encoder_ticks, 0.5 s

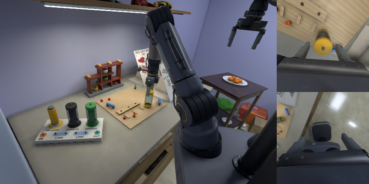R joints -40 26 -10 62 -13 103 29, 441 -64 486, 0 0 -100, 0 -100 0, 110. L joints 24 32 6 97 -31 48 77, 459 367 132, 0 0 -100, 97 -24 0, 76. Torso joints 573. Base. Camera -374 374 603, 86 7 -50, 13 -99 8
1589,2345,1938,2753,1898,3215,2384,110,2324,2418,2117,3154,1699,2590,2924,76,573,0,0,2048

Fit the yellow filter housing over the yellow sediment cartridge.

1589,2344,1938,2756,1898,3213,2384,110,2339,2444,2123,3158,1678,2560,2939,76,574,0,0,2048
